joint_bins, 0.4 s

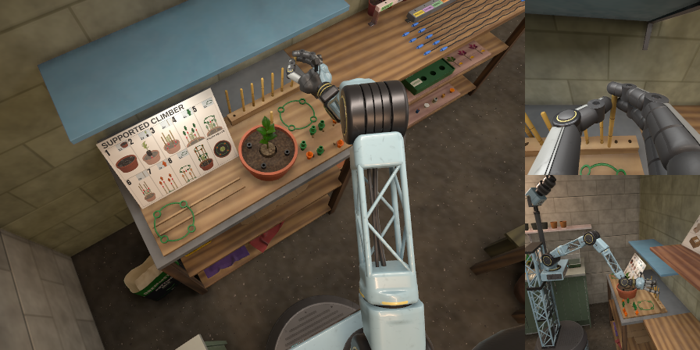R joints 21 59 -7 88 -34 -55 114, 997 -307 1092, 99 4 -16, 4 -100 -1, 4, tips 0 -12 175, 30 0 174, 0 15 179, -30 104 173. Torso joints 638. Base. Camera 209 182 2051, 40 -16 -90, -44 -90 -3

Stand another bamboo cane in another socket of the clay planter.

100 98 127 182 226 114 75 0 128 127 129 128 128 128 128 128 128 128 129 127 128 128 128 128
